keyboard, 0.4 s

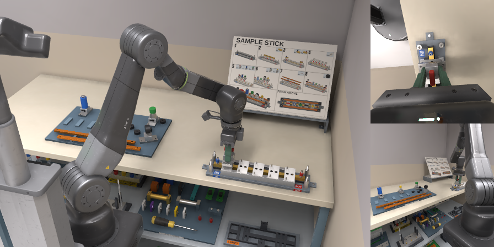R 146 859 1129, 0 100 0, 27 0 96, 29. Base. Camera 933, -1 54 84, 100 1 0

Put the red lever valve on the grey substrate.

> a1 f4 x11
